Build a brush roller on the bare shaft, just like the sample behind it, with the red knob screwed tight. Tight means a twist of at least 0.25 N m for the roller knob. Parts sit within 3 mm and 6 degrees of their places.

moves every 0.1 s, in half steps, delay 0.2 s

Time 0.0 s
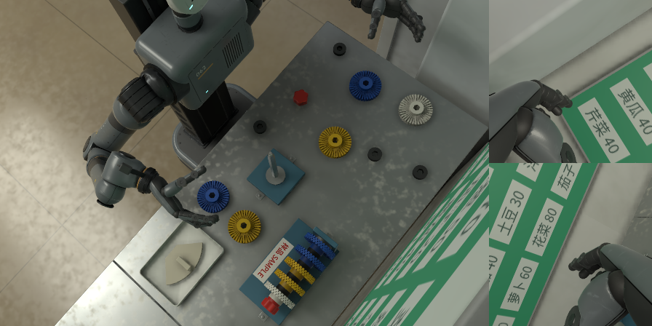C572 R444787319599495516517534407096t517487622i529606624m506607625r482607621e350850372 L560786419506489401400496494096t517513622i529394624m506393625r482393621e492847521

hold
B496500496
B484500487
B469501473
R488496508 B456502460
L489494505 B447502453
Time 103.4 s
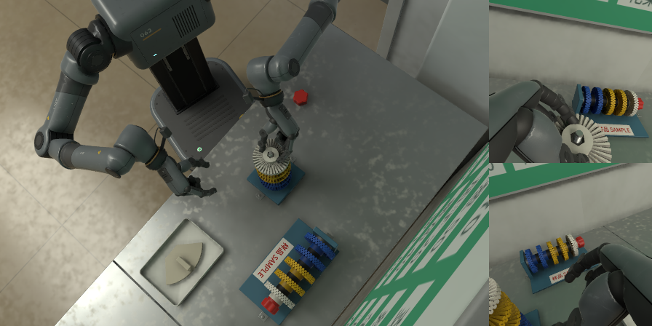C572 R436826340567572519518509402037t517509624i527582625m506544574r487540566e321832373 L481826357461571441412491546024t518483623i526430625m506455563r486457557e522809473

Lt500486498i499513497
Lt500484497i499514496
R502502501 Lt500487498i499511497
R507508519 L498512499t500496499i500504499
R515518540 Lt500501500i500499500
R524530564500500503500 L497512500t500502500i500498500
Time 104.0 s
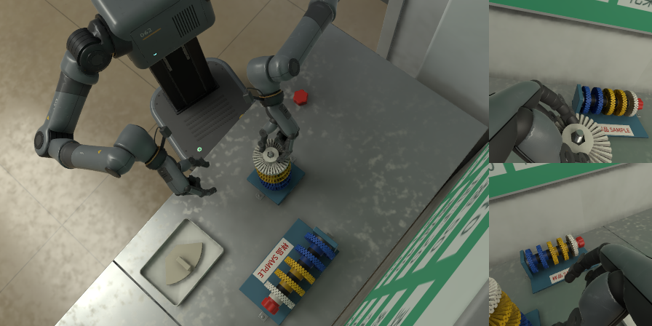C572 R436827342567572519518509402037t517509624i527582625m506544574r487540566e321832373 L481826357461571441412491546024t519483623i526430625m506455563r486457557e522809473

R530538582e516520503 L497508500t499504500i500495500m500500501
R532540591e521526503 L497500503t499505500i501494500
R533542590e528528501 L502490507t498508500i501489501m500501503r500501502
R537540588500498503500e540528497 L516472524t498509500i501486501m500501505r500501505
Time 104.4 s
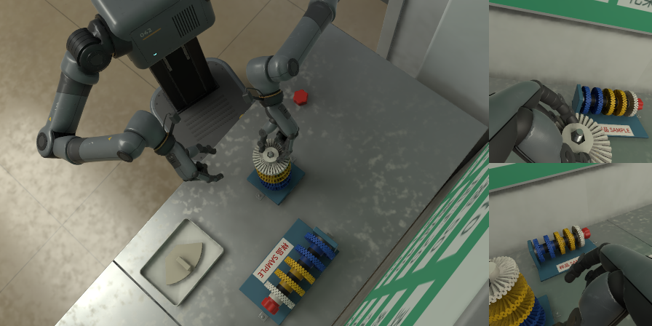C572 R442834358567572518517509402037t517509624i527582625m506544574r487540566e324836374 L481826357461571441412491546027t519485623i526428624m506455564r486457557e522809473

R543540588e554532496 L531458543t499504500i501491500m500500506r500501505
R550540586e565534498 L547460565500490500500t499500500i500497500m500500506r500501505
R554542581e572536502 L556470576500480500500i500501500m500500505r500501505
R560540577500500503500e582522492 L558480580500476500500m500501504r500501504
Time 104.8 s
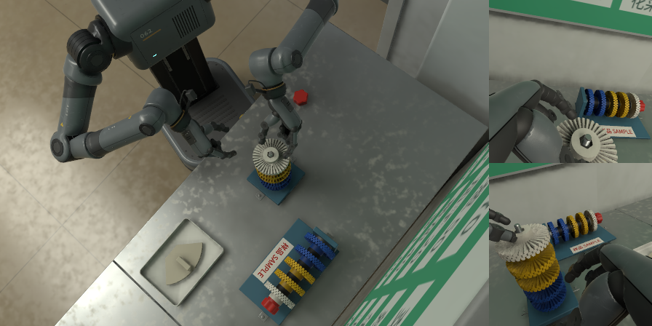C572 R451843377566573519518509402037t517509624i527582625m506544574r487540566e335843374 L487819366463571440411491544039t518491623i527416625m506456570r487458562e524804482

R564540572e589496474 L558488580501476498500r500501503
R566540571e594476463 L562492581501476498500m500500502
R564542569e601458458 L562496581502476501500
R561538567500500503500e608442459 L556498576502476501500
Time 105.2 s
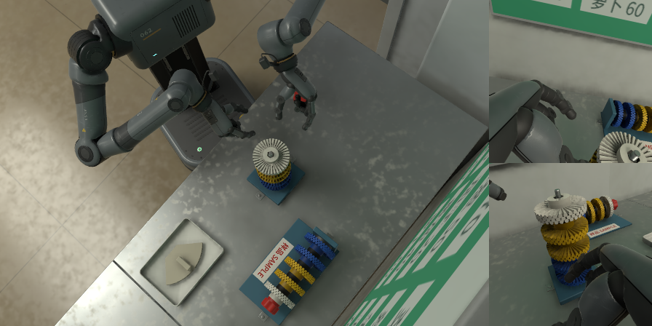C572 R465852393565574518518508402037t517509624i527582625m506544574r487540566e354843369 L501815383475571434404491527037t517490623i527417625m506457574r487460567e522793503

R557536563e607440472 L552498572500478500500
R554536560e601450490 L546500569500480500500
R555536562500498503500e601460506 L547500571503480500500e393358553
R552532556e590468518 L546496566503480500500e403400538
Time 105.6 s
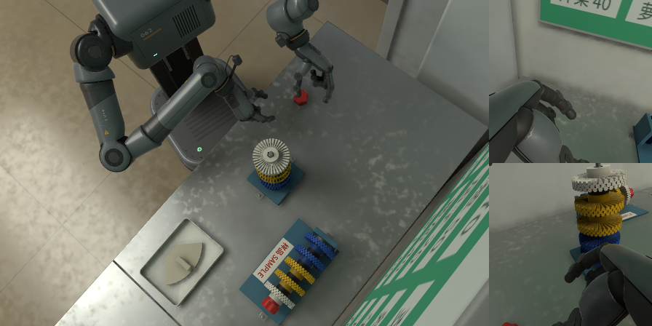C572 R478860407565574517517508402037t517509624i527582625m506544574r487540566e377832364 L513815399486571431401491510037t517490623i527417625m506456575r487460567e508768521

R541526544502500501500e571474519 L540494554500484500500
R529516531502500501500e546480514 L527500536500490500500
R512508513 L511500515
hold
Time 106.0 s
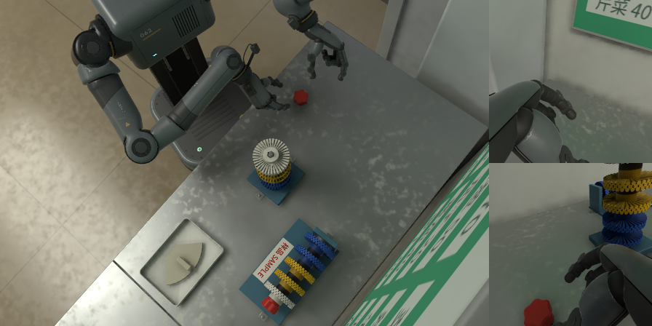C572 R488866417564575517517508402037t517509624i527582625m506544574r487540566e393826367 L521815411494571430400491499037t517490623i527417625m506456575r487460567e491752527

hold
hold
R516508503e516488503 L502500501
R533520505e535476509
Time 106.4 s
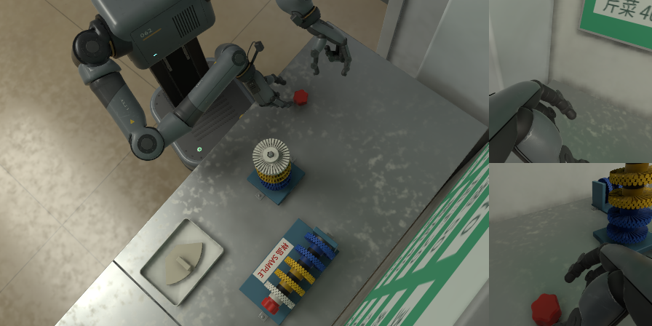C572 R488866417564575518518508402037t517509624i527582625m506544574r487540566e394826367 L521815411494571430400491498037t517490623i527417625m506456575r487460567e491752528

R543538506502502501500e546472517
R543552506e548472521
R529548504e538474517
R510536501e523478510
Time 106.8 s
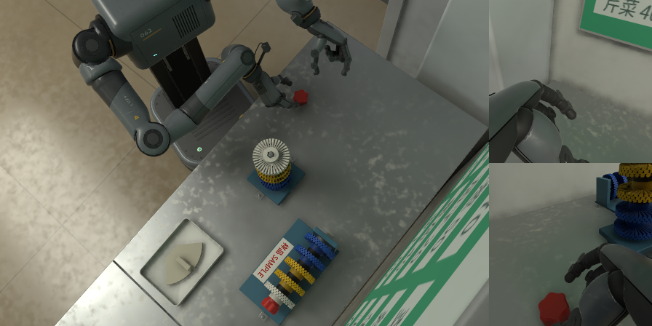C572 R496874418564575517517509402037t517509624i527582625m506544574r487540566e403821371 L522815411495571430400491498037t517490623i527417625m506456575r487460567e491752528

R500518500e510488504
hold
hold
hold
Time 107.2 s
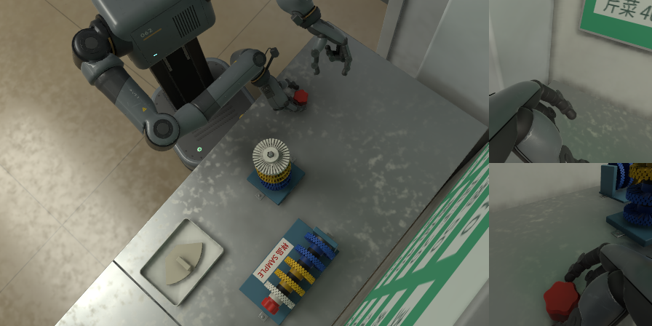C572 R498879418564575517517509402037t517509624i527582625m506544574r487540566e406818372 L521815411495571430400491498037t517490623i527417625m506456575r487460567e491752528

Rt500502500i500497500
Rt500507500i499492500
Rt500511500i499488500
Rt500510500i499488500
Rt500498500i500497500
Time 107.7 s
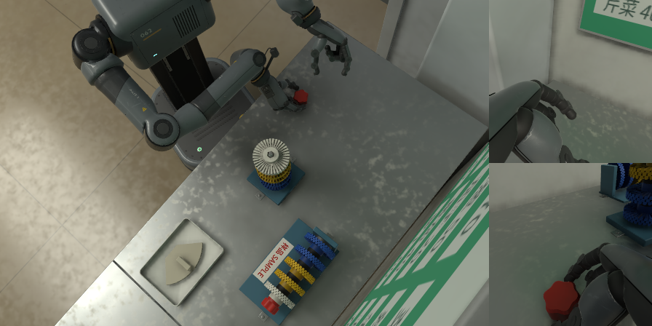C572 R498879418564575518517509402028t517515624i526575625m506544574r487540566e406818372 L521815411494571430400491498037t517490623i527417625m506456575r487460567e491752528

Rt501505499i500493498m500500499r500500499
Rt501515497i499486496m500500497r500500497
Rt502522496i499482495
Rm500500497r500500497
